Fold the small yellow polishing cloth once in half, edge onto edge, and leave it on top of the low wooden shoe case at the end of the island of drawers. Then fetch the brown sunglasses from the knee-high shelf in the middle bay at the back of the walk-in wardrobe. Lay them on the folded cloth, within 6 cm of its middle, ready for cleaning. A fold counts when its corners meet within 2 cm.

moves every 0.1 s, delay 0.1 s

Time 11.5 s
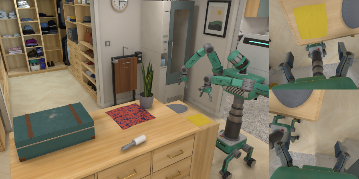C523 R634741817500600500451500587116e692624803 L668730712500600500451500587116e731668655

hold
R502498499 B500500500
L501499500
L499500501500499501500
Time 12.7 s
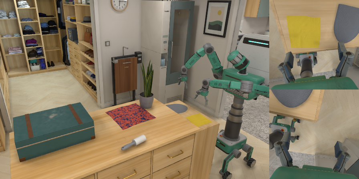C523 R635741817500600500451500587116e692624803 L656740714482598506437483576116e729673655

L475517508510489514500
L474518510511489514500
L475518511513490514500e495514502
L477517514516491514500e495514502
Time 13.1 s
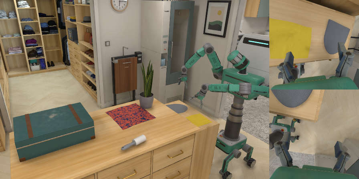C523 R635741817500600500451500587116e692624803 L642750719459589518431457558116e727678655

L480516517518492513500e495516502
L484515520520494512500e495519501
L490514522521497511500e495519501
L493506517514504513500e498509501
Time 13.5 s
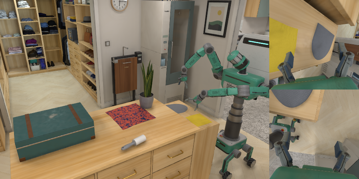C523 R634741817500600500451500587116e692624803 L634757727442573537436431536116e725685656

L495493508502512517500e500500500
L497484503493518520500e502492500
L501483501488520521500e502488501
L505485500485522520500e503484502
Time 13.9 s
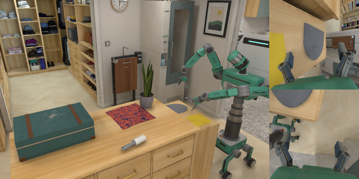C523 R635741817500600500451500587116e692624803 L632754729435559547463421549116e726683655

L509487501483524518500e503483503
L513490500482524516500e503483504
L516494498482524514500e504483504
L519499496481525512500e504483505
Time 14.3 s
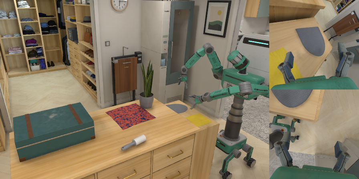C523 R635741817500600500451500587116e692624803 L637749729439555556510435575116e728675655

L523504493479526510500e504483505
L523506488479524509500e504484504
L522508484479523507500e504486503
L522510481479522505500e504488503
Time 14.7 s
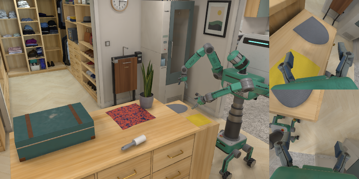C523 R635741817500600500451500587116e692624803 L645751726450564558543460581116e730669655

L521510478479520503500e504488504
L520510474479518502500e504489503
L518510472480517502500e503490504
L516509470481516501500e503491503
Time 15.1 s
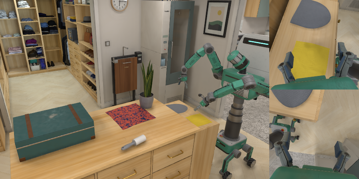C523 R635741817500600500451500587116e692624803 L654757714464581546570491571116e734661656

L514507470481514500500e503492503
L512504470482512500500e503493503
L511503471483510500500e503494502
L509502473485509500500e502495502
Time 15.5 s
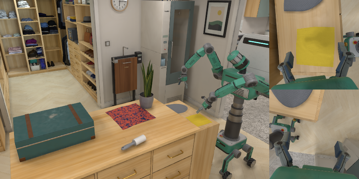C523 R635741817500600500451500587116e692624803 L659760702471590531581507558116e735658656

L507501475487507500500e501496502
L506500478489506500500e501497502
L505498482491505500500e501498501
L504498487493504500500e500499501
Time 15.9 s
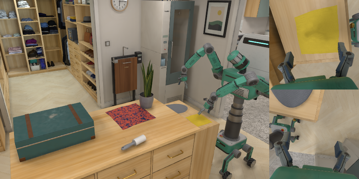C523 R635741817500600500451500587116e692624803 L661761692473595517587517546116e737655657

L503498491495502500500e499501501
L502499495497501500500
hold
hold
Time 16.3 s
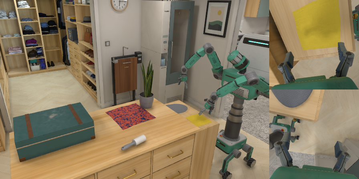C523 R635741817500600500451500587116e692624803 L662761688473596512588519542116e737654657

hold
hold
L502498500
L503497500
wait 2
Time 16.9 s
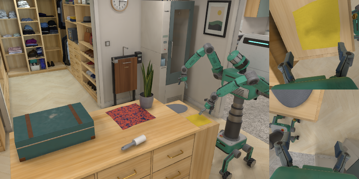C523 R635741817500600500451500587116e692624803 L662760688473596512588519542116e738654657

R501498498500499500460 L501498500500500500460
R503499491500496500460 L501500499500500499460
R504501481500492500460 L501502499499500498460
R506503471500488500460 L501503499499500498500
